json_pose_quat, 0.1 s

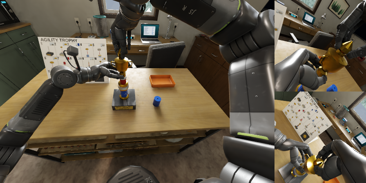R 523 -90 309, 0 0 -100, 98 19 0, 18, tips 15 29 124, 22 62 126, 4 62 125, -12 56 122, -27 58 109. L 525 -87 209, -30 -89 -34, -95 32 -1, 25, tips 15 -26 124, 20 -64 125, 4 -68 126, -12 -62 122, -28 -61 109. Base. Camera 157 -28 469, 65 -26 -71, -32 -95 5
{"right": {"position": [0.523, -0.090, 0.309], "rotation": [0.000, 0.636, 0.772, 0.000], "gripper": 0.018, "thumb": [0.015, 0.029, 0.124], "index": [0.022, 0.062, 0.126], "middle": [0.004, 0.062, 0.125], "ring": [-0.012, 0.056, 0.122], "little": [-0.027, 0.058, 0.109]}, "left": {"position": [0.525, -0.087, 0.209], "rotation": [0.464, 0.477, -0.666, 0.336], "gripper": 0.025, "thumb": [0.015, -0.026, 0.124], "index": [0.020, -0.064, 0.125], "middle": [0.004, -0.068, 0.126], "ring": [-0.012, -0.062, 0.122], "little": [-0.028, -0.061, 0.109]}, "base": [0.000, 0.000, 0.000]}

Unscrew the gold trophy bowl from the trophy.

{"right": {"position": [0.522, -0.089, 0.309], "rotation": [0.000, 0.762, 0.648, 0.000], "gripper": 0.002, "thumb": [0.016, 0.043, 0.120], "index": [0.021, 0.052, 0.123], "middle": [0.004, 0.057, 0.124], "little": [-0.027, 0.057, 0.109]}, "left": {"position": [0.524, -0.086, 0.208], "rotation": [0.434, 0.532, -0.623, 0.374], "gripper": 0.010, "thumb": [0.017, -0.047, 0.118], "index": [0.020, -0.053, 0.122], "middle": [0.004, -0.060, 0.123], "ring": [-0.013, -0.059, 0.121], "little": [-0.027, -0.061, 0.109]}}
